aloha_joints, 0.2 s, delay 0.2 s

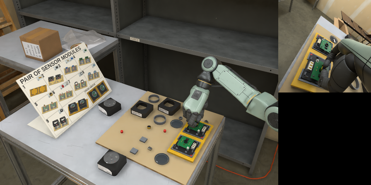R joints 37 18 84 38 -109 -95, 504 -183 46, 0 0 -100, 36 93 0, 2, tips 22 40 129, 24 69 131, 8 54 76, -13 52 67. Torso joints 832. Base. Camera 416 696 829, 30 -76 -58, -94 -34 -3
[0.653, 0.309, 1.474, 0.658, -1.908, -1.667, 0.02, 0.022, 0.040, 0.129, 0.024, 0.069, 0.131, 0.008, 0.054, 0.076, -0.013, 0.052, 0.067, 0.832, 0.000, 0.000, 0.000]

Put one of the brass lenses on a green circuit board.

[0.683, 0.155, 1.678, 0.631, -1.661, -1.249, 0.00, 0.024, 0.051, 0.123, 0.026, 0.059, 0.126, 0.008, 0.054, 0.076, -0.013, 0.051, 0.068, 0.832, 0.000, 0.000, 0.000]
